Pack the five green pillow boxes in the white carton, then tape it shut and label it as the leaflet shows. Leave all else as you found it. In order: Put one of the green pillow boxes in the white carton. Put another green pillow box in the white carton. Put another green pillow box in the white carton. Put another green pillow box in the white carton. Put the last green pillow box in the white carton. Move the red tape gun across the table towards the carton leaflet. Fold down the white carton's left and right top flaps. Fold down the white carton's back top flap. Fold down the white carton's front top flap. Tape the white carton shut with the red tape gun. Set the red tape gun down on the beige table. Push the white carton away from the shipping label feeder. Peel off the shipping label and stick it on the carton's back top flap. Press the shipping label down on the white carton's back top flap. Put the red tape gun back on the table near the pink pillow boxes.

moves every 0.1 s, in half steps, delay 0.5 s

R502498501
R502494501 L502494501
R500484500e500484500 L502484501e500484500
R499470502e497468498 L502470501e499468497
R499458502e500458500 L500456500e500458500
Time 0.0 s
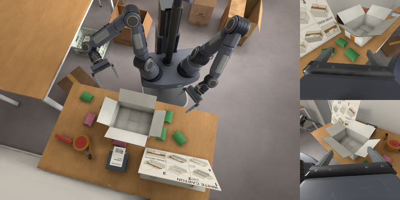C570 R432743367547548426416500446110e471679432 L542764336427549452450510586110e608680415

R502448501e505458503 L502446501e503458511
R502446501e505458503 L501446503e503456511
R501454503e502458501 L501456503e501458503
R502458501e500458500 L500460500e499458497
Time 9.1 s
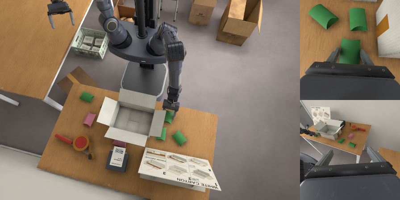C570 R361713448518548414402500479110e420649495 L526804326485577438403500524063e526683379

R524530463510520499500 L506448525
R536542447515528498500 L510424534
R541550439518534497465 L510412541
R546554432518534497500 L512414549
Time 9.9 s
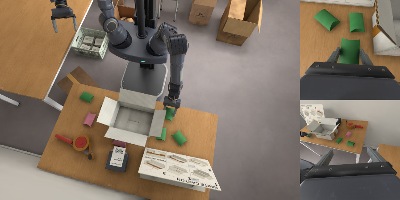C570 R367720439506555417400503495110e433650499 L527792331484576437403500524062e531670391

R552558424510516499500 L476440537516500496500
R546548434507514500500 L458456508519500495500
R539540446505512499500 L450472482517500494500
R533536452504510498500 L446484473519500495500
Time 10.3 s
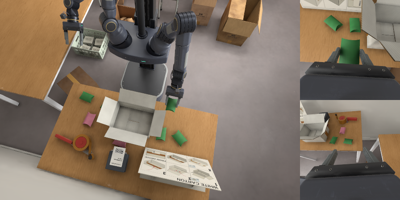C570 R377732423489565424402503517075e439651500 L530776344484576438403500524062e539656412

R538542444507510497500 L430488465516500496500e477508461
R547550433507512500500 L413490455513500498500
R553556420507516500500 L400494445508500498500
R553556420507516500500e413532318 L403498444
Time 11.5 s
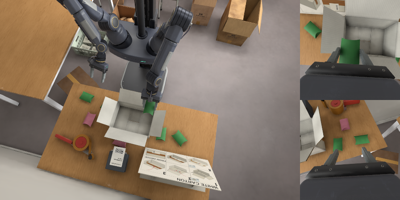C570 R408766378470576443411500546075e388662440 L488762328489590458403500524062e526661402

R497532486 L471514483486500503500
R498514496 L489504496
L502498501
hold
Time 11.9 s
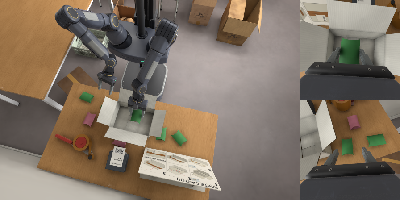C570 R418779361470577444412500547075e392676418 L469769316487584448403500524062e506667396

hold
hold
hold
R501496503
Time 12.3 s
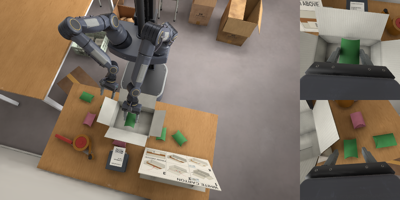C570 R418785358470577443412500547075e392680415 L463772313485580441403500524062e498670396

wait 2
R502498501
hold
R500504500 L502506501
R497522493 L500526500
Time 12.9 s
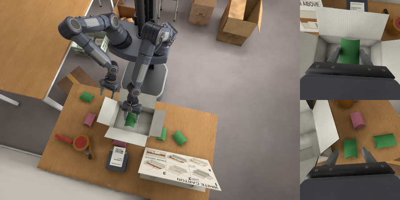C570 R418785358470577443412500547075e391680415 L463772313485580441403500524062e498670396

R492542486 L499548497
R489556479 L498566496
R489558479500500500497 L499576497
R491550483 L501576498
R492540486 L501568498500500500500
R494532490 L501552498
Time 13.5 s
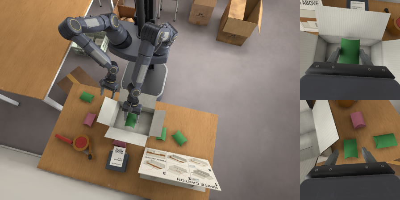C570 R418788357470577443412500547075e391683412 L463776313485580441403500524062e494673395

R495526492500500500497 L500540500500500500508
R498514496 L500532500
R500502500500500500497 L500526500
L500514500
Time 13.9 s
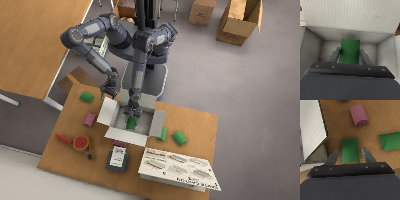C570 R415800353470577444412500547073e391693406 L463792311485580442403500524062e482684392

R502498501500500500497
hold
R502498501499500502497
hold
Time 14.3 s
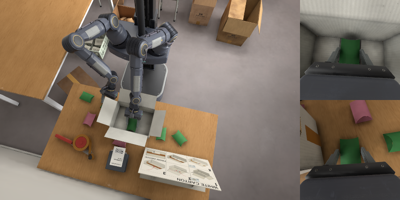C570 R414804351470577443412500547066e390696405 L463801311485580442403500524062e477691391

R501498503500500500500
hold
hold
R506474510 L502472504
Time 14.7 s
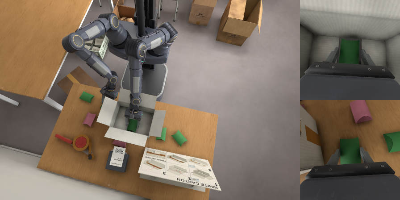C570 R414804351470577444412500547063e391696404 L463802311485580442403500524070e476691391

R511448521 L503442507
R514430539 L504414509
R514424555 L504400509
R514428567 L513394505500496500500
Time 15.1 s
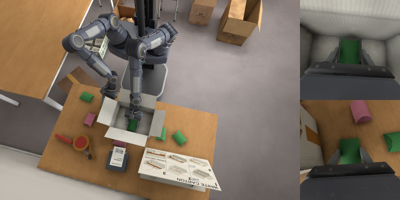C570 R414804351470577443412500547062e390696405 L463802311485580442403500524070e476691391

R511436574 L527398502502492501500e584440515
R508438580 L551406493504484500500e582450514
R508436580 L574420486504476500505e577464511
R511430567 L594438479504468500500e568476508
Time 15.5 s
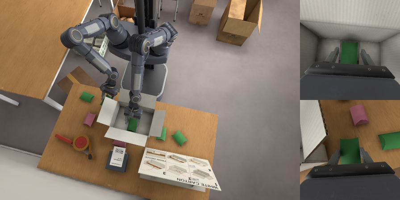C570 R416793357470577443412500547062e391684412 L463789312485580441403500524070e488678393

R517428543502500501500 L605458477506464501500e553488501
R527428493502500504500 L613476474508462502500e541496494
R536432444504500505500 L617490472506460501500
R541448412506502506500 L617498472506460501500
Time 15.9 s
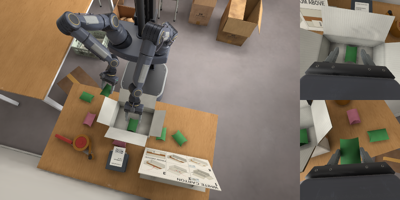C570 R418779373470577443412500547062e391671424 L471768311490581442401499515070e505666397

R543464405507502504500 L616500474506462501500
R544482403506500506500 L616508474506462501500e540522473
R544492403504500505500 L609520477506462501500
R546498399504500505500 L607540478506462501500
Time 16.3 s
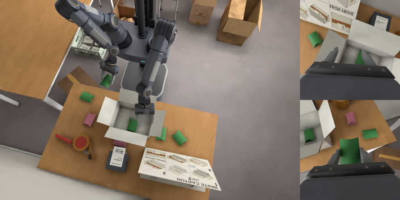C570 R423764377469577444412498547062e394662434 L493760306504583445401498489075e515665397

R544502403503500507500e543554428 L593556481504468500500e527550455
R542512402503500507500 L583570482504472500500
R540526405504500505500 L570576484504478500500
R535542414504500505500 L545568487503486499500
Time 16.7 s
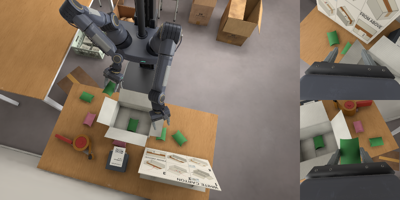C570 R432758356465578448412492548062e401668422 L518761300518586453408498461075e523669391

R534556424502500504500 L522554490
R525552443501500503500 L506528494
R516538461501500503500
R507518481
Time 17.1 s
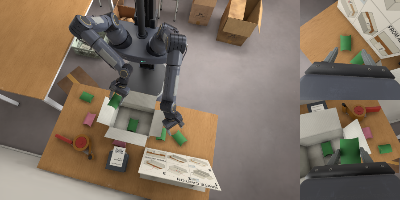C570 R441760335462579452413487547062e412680407 L537775295527588462419500441075e528680382

L498496503
R497498501
hold
hold
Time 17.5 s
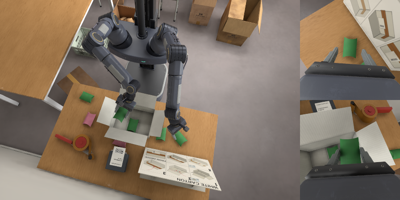C570 R448771320459579455414483547062e422694398 L542785293529589464422500438075e528686378

hold
hold
L496496502
R498498503
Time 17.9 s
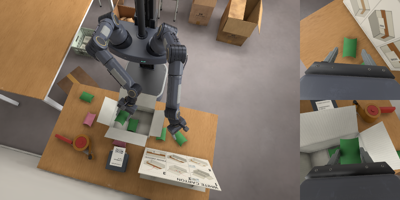C570 R449772318459579454414482547062e423695397 L542784293529588464422500438075e528686378

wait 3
R495520501 L503518499
R493542500 L505540496
R491564499 L507558492
R489572498 L510562492500500500497
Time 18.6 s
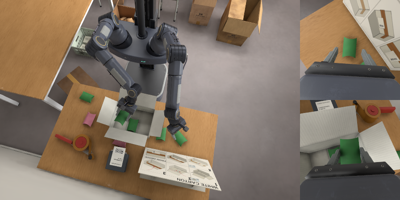C570 R448772319459579454414482547062e422694397 L542784293529588464422500438075e528686378

R489572498 L509556493
R489566498 L507544492
R491552499 L504532493
R493540503498500499508 L505528496
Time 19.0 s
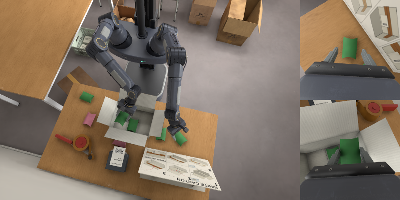C570 R447780318459579454414482547062e423698395 L543792292529588464422500438075e528691375

R496532502 L501514498498500499497
R495526501 L499504502
R495516501 L499496502500500500497
R497504501500500500500
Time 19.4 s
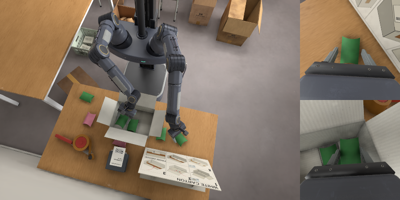C570 R445795317459579454414482547062e424707393 L545802290529589464422500438072e528699371

L499496502499500502497
hold
L498498503500500500497
hold
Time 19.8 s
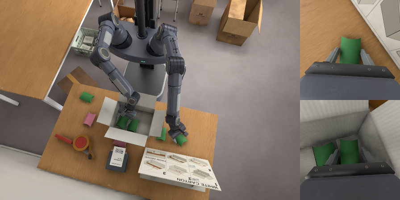C570 R445801317459579454414483547070e424710392 L545805289529588464422500438066e528701370

hold
hold
R502474504 L493474508
R506446506 L489448514
R510416506 L484420519498500499500
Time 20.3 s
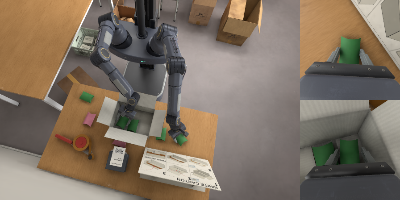C570 R445801317459579454414483547070e424710392 L545805289529588463422500438062e528701371

R509406508 L484412523
R503400511497494501500 L478408522500502500500
R491402515493488503500 L473406521500504500500
R468414523490480506500 L465402519501506498500
R450432529486472508500 L459402518501508498500
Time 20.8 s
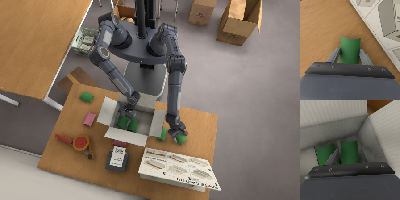C570 R446793318459579454414483548070e423704393 L544798291529588463422500438062e528693374

R438444530483466506500 L450402517501512498500
R436456534484464504505 L443408517501514498500e487458537
R435466535488464504500 L429422521502518497500
R434474537492462502500 L413438525502522497500
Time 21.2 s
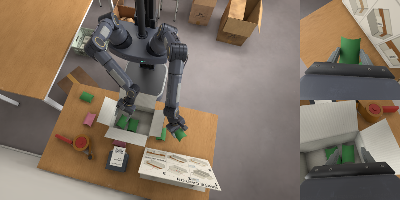C570 R445772320461576449411483543070e417689400 L539778295528588462420500439062e528679382

R434484540495460497500 L404462529502526497500
R436492541498462496500 L399482528500526496500
R438496542500462496500 L394498530500528496500
R440498541503462495500 L396510529502526497500
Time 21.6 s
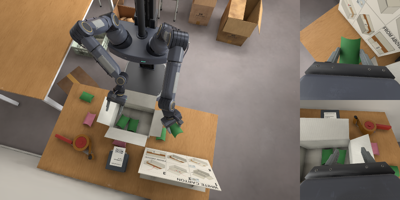C570 R433762326473568432404483521070e401676414 L528758298526588461415501447062e526670391

R439500540503462495500 L404532529502526497500
R440500541503462495500 L413552525502522497500e452514487
R439500543502460492500 L427570521501520498500e450522482
R439498543502460492500 L440576518501516498500
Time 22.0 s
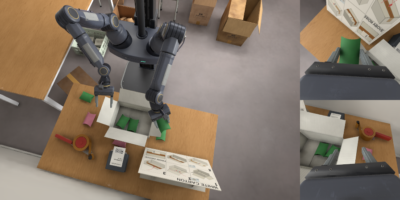C570 R419759334494566425401484494075e386670430 L507752304521588457407505464062e521666395

R441500544503462495500 L459564515501512498500
R441500544503462495500 L471546510500508500500
R440508546505462496500 L486522508
R440518546507462500500
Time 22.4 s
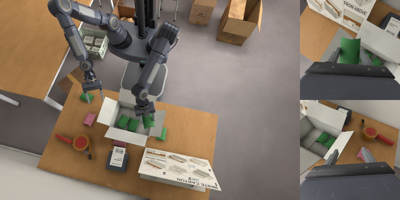C570 R406759343517567428407488466075e379667443 L487760309516588455402508481062e512669393

R439528547511460504500 L502498501
R439536547512462507500
R439548547514464511500
R443554545514466511500
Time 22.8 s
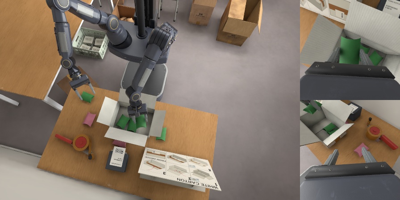C570 R392759352539567438420492441075e376667447 L478773312513588454401509489062e506673390

R448560541515468514500
R457562533513474513500
R483558518509484508500
R504548505
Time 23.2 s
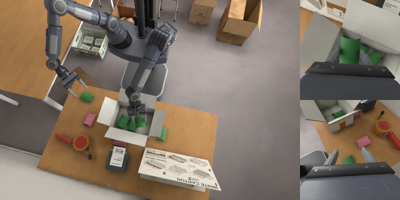C570 R378766362552573456439495421075e371673443 L478773312513588454401509489062e506673390

R510528499
R505508499
hold
hold
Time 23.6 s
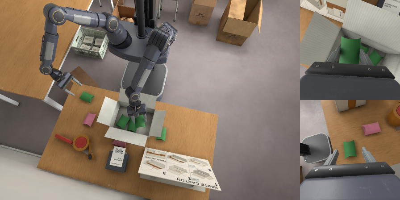C570 R368779370553581475458500409075e367682436 L478773312513588454401509489062e506673390

hold
R503498502
R506498501 L504500500
hold
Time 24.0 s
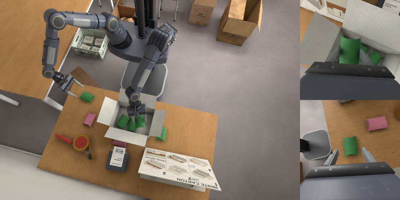C570 R368785369552582477459500409075e366684434 L478773312513588454401509489062e506673390

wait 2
R511516497500498500500 L504520500
R520538493 L507544497
R528556489 L509566493
R529560490500498500497 L509570493
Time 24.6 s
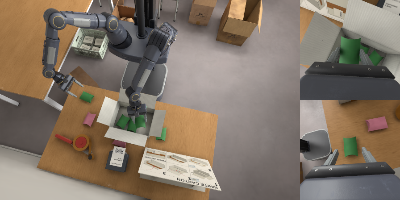C570 R369785369552582477459500409075e367684434 L478773312513588454401509489062e506673390

R527554493 L512574496
R522544494 L510570494
R516534496 L508556495
R514528497 L507544497500500500508
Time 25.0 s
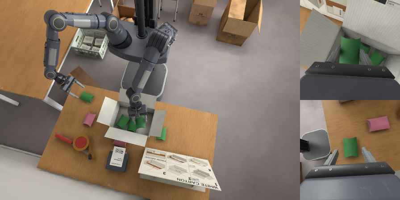C570 R372790368553582477460500409075e366688431 L479779311513588454401509489062e504677387

R508516498499500502497 L505532499
L504526500e484522492
R502498501500500500497 L503516499
hold
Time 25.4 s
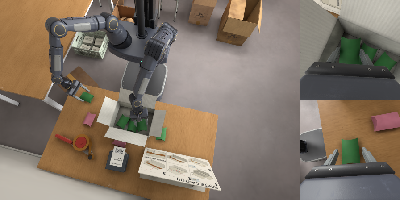C570 R377801366553582478460501408073e365694427 L481795310513588454401509489062e500686382

R501498503500500500497
hold
R502498501500500500497
hold
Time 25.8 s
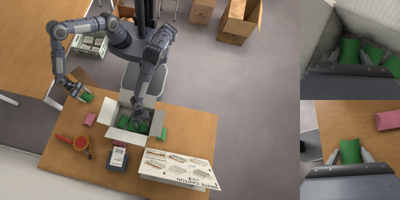C570 R378804366553582477461500408066e365695426 L481802309513588454401509489067e497690380

R502498501
hold
hold
R492474505 L500472504
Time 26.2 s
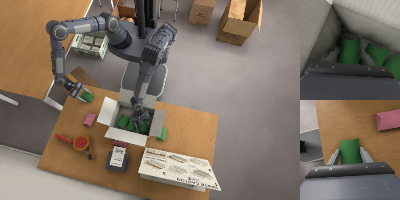C570 R378804366553582478460500408063e365696426 L481802309513588454401509489070e497690380

R486448508 L498444508
R489420507497504498500 L494418510
R498406499496510495500 L495406513
R522402483494518490500 L507400516497506501500
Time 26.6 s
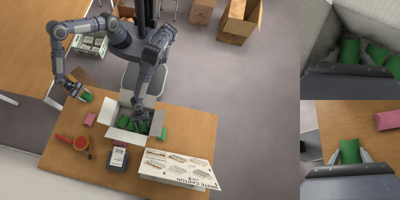C570 R378804366553582478461500408062e365696426 L481802309513588454401509489070e497690380

R548404470490524485500 L527404516493512503500
R562406463489526484500 L559428519488520504500
R566408460489530484500 L585448521484526507500
R572420454490534485500 L600464525483530509500
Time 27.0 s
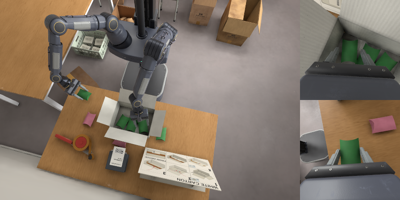C570 R375789366553581474457499410062e367686432 L480787311513588454401509489070e502680385

R576434450491538488500 L601472523483532509500
R580454448492540493500 L598478524481534508500
R583468447494542494500 L603476527480534509500e542476539
R579486449497540498500 L596474530482532510500e563486531
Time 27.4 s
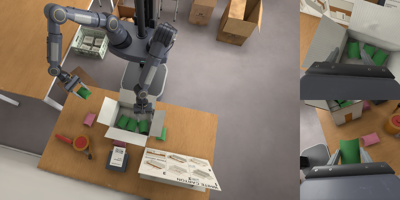C570 R387770359555572458440499420062e372675439 L491770314503584446400505502070e516666395

R580494448500542500500 L598478531481530508534
R579498449500542500500 L577498543484528507500
R581500450500542500500 L556520554486524508500
R578500451500544500500 L529556552490516506500
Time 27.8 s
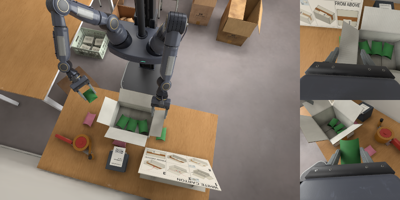C570 R403759347545566440420500440062e378668441 L512765319484576437404501526070e527659405

R578500451499544502500 L508586537493510503500
R576506450502542501500e568522424 L492598502
R577512453507542500500e588520422 L486592468
R574522458512540500500e589530425 L484578441
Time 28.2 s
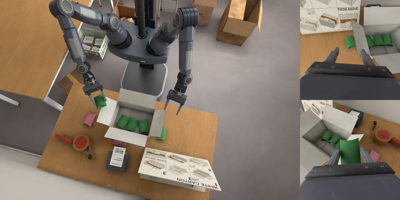C570 R420759336525566429406501467062e383669433 L529764328466567434411500545078e540659408

R569532462517538499500 L484562430
R564538466520536498500 L482544436
R561540471521532496500 L479526453
R551536477518526497500 L484510476
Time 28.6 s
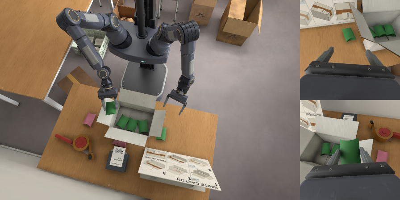C570 R438760326502568427400501498062e396674418 L529784329462564433413500549104e539672391

R537526485515520498500 L492500493
R520512493
R505504499
R497498501498500499500
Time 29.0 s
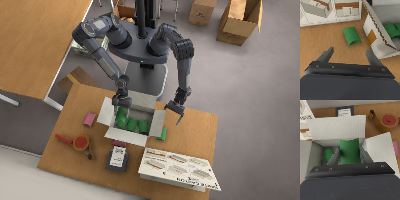C570 R452769318485578439403501525062e413684404 L525794316462564434413500549104e535683381

hold
hold
hold
R498498503 L498498503
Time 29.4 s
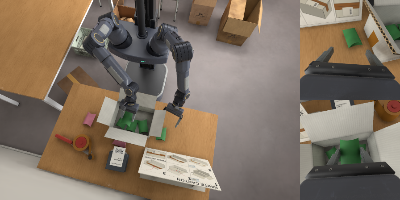C570 R458773315481582446406500533062e420691399 L525795315462564433413500549104e535684380

R495498504 L496498502
hold
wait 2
R495524501 L489506487
R490552501 L478516471
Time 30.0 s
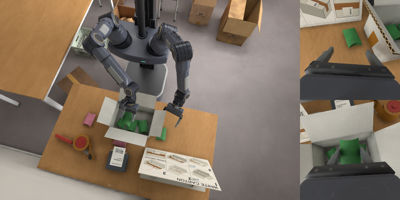C570 R457772315481582446406500533062e420691399 L524795315462564433413500549104e535684380

R487576499 L468526455
R487580499500502500500 L466526452500500500497
R488570500 L470524456
R492552502500500500508 L477518465
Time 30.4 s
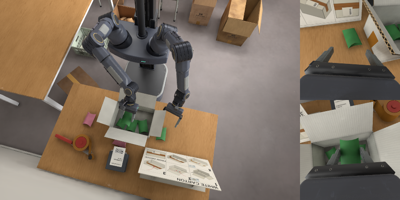C570 R457774315481582446406500533062e420691399 L524795314462564433413500549104e534684379

R492540502 L481512473498500499497
R493532500 L485510479
R497518501 L491506488500500500497
hold
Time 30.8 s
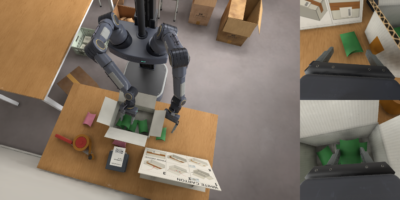C570 R454790315480582446406500534062e421700395 L517801304462565434413500549101e530692375

L500498500500500500497
R498502503
L499498502498500499497
hold
